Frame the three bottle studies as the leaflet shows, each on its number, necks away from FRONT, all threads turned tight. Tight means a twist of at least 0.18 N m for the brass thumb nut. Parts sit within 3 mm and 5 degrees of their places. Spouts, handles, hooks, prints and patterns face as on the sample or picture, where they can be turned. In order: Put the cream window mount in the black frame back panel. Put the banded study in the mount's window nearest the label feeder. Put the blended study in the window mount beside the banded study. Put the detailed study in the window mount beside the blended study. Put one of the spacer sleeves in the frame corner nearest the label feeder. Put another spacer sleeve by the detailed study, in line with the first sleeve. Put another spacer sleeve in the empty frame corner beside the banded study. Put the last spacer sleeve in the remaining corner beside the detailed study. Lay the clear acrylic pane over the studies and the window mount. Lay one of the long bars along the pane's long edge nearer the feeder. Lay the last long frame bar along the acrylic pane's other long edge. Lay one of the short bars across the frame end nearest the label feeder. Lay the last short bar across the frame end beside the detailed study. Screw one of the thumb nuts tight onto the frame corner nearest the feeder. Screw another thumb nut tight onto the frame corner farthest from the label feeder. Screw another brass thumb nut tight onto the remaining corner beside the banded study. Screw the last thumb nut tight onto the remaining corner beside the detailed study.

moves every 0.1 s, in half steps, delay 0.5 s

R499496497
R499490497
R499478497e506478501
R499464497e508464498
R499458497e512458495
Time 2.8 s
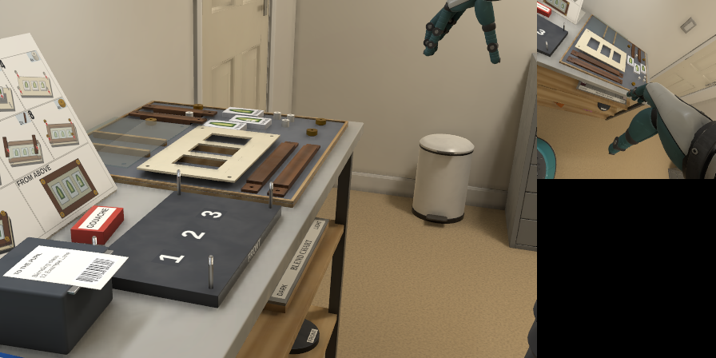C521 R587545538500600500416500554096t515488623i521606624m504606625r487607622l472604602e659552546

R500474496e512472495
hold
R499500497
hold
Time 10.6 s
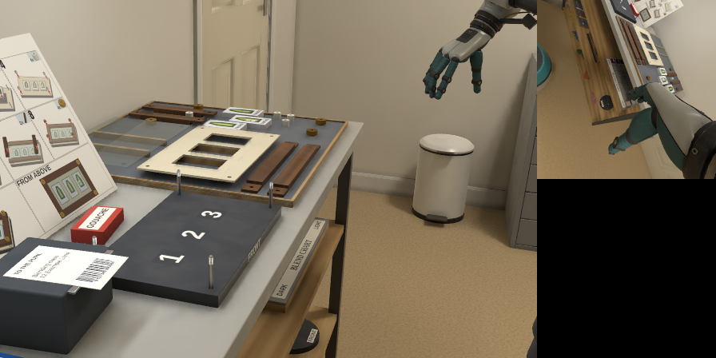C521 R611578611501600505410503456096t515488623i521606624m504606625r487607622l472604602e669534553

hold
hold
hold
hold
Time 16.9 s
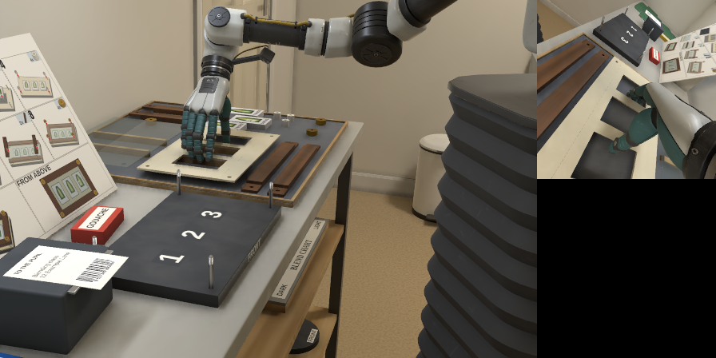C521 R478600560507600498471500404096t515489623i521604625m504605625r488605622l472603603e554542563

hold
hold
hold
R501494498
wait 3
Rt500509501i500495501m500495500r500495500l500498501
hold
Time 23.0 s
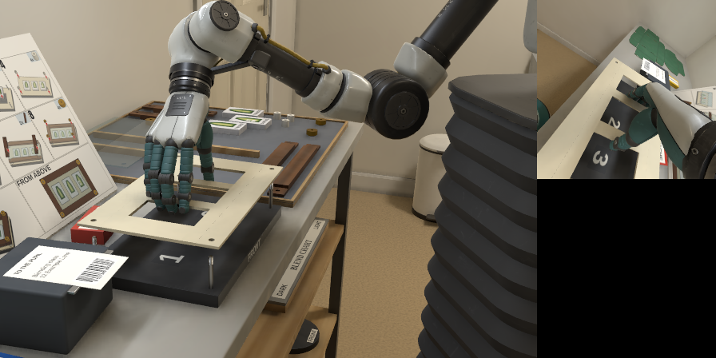C521 R477587467511599496472499404095t515493624i521602625m504602626r487602622l472598606e551560500

hold
hold
R500496500501502498500
hold
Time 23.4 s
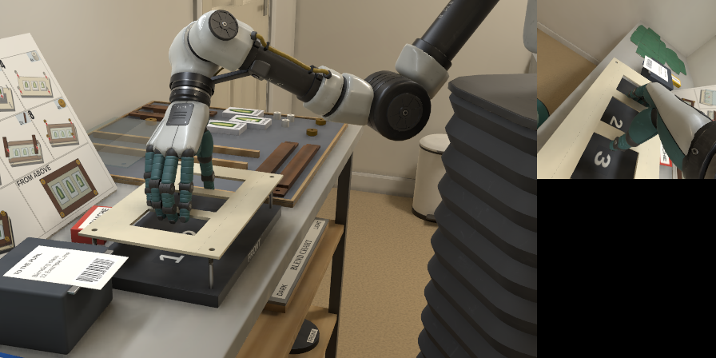C521 R477588467511599496472499404095t515493624i521602625m504602626r487602622l472598606e551560500

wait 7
R503494499
R504494498499500502500
hold
hold
hold
hold
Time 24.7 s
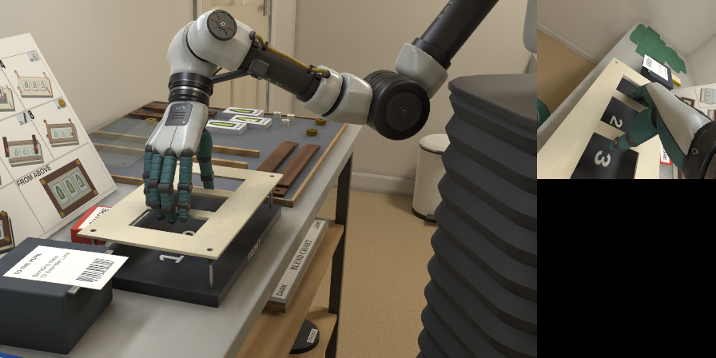C521 R476588467512599496471500404095t515493624i521602625m504602626r487602622l472598606e551560500

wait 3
R503500499
R503504499500498500500
R503510499
R503510499
R503510499
R503510499
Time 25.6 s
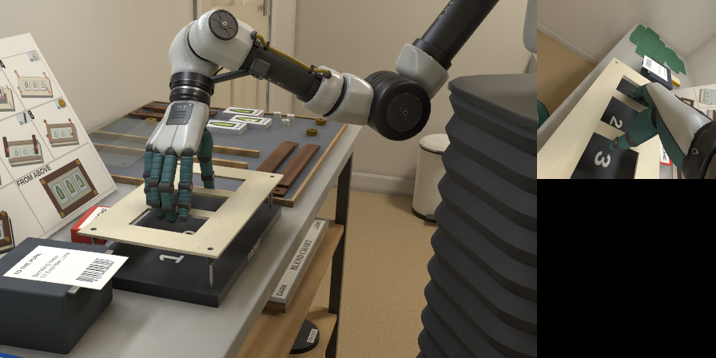C521 R477588467512599496471499404095t515493624i521602625m504602626r487602622l472598606e551560500

R501508498
R501508498
R501504498502500501500
R503500499
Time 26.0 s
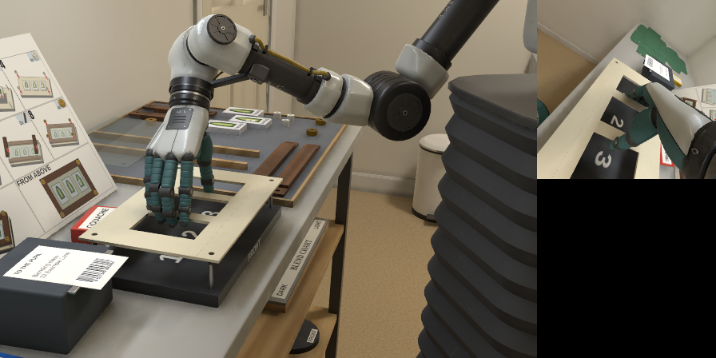C521 R477591467512599496472499404095t515493624i521603625m504602626r487602622l472598606e552560501

hold
hold
hold
hold
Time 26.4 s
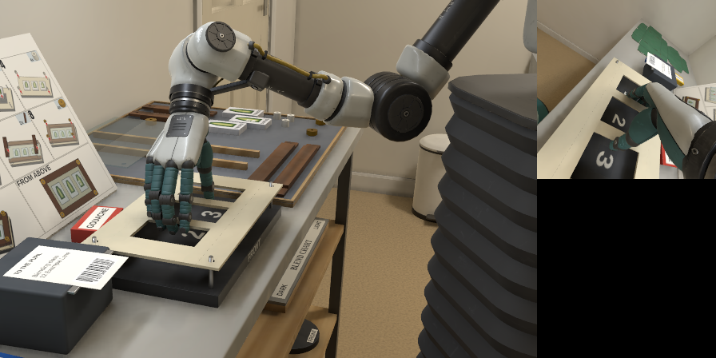C521 R477593467512599496472499404095t515493624i521603625m504602626r487602622l472598606e552560501

hold
R503506499
R503516499
R503522499
R503520499
R503512499
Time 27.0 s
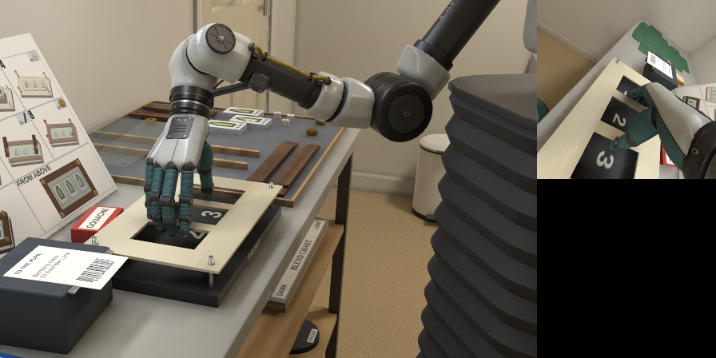C521 R477593467512599496472500404095t515493624i521603625m504602626r487602622l472598606e552560500

hold
hold
hold
Rt499508501i500495501m500499499r501498500
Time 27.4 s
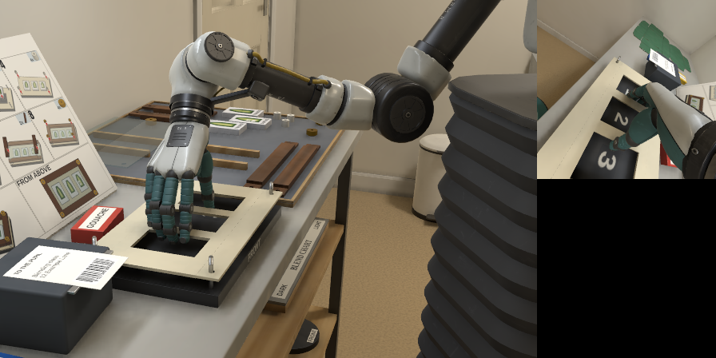C521 R477597467512599496472500404095t515493624i521603625m504602626r487602622l472598606e553561501

Rt500503501i500498501m500499500r500499500
Rt500499500i500501500m500501500r500501500l500501500
Rt500497500i500502500m500503501r500503500l500502499
Rl500502499
Rt500498500m500501500l500502499
R501496498t500499500m500499500l500507496
hold
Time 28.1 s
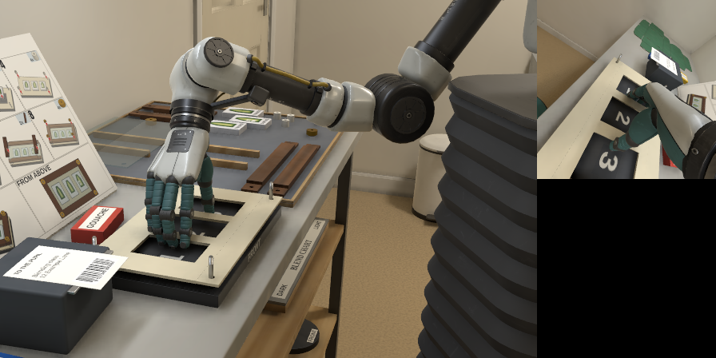C521 R477598467511599496472500404096t515491624i521603625m504603625r487602622l472598606e553561501

R501492498m500500499l500503498
R502476497
R501456498l500499501
R503434499l500498501
